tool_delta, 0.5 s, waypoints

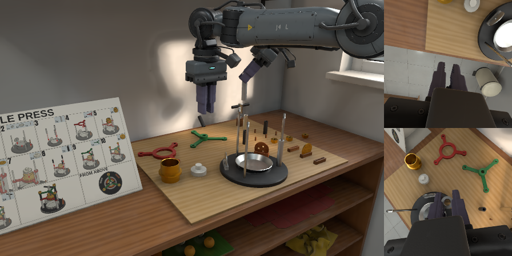R 178 197 997, -63 77 2, 3 0 100, 16. L 34 224 732, -1 100 0, 86 1 51, 13. Base. Camera 505, 0 36 93, 100 1 0

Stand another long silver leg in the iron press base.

R505470512503501496484 L500500500 B500500500
